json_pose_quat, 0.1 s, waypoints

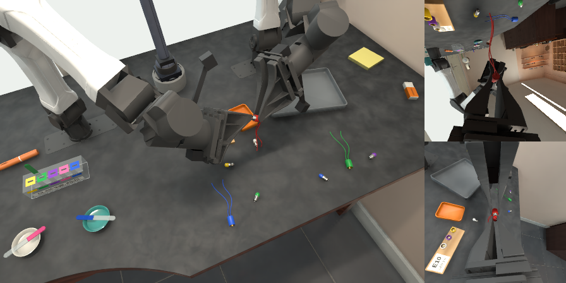R 354 60 165, 14 84 -52, 83 18 53, 9. L 356 96 150, 23 -94 -25, 91 12 39, 13. Camera 646 -129 574, -54 21 -82, 44 90 -6
{"right": {"position": [0.354, 0.060, 0.165], "rotation": [0.177, -0.444, -0.749, -0.459], "gripper": 0.009}, "left": {"position": [0.356, 0.096, 0.150], "rotation": [0.551, 0.605, 0.507, -0.271], "gripper": 0.013}}

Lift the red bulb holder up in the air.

{"right": {"position": [0.355, 0.061, 0.165], "rotation": [0.176, -0.441, -0.751, -0.459], "gripper": 0.004}, "left": {"position": [0.357, 0.097, 0.150], "rotation": [0.552, 0.605, 0.504, -0.274], "gripper": 0.009}}
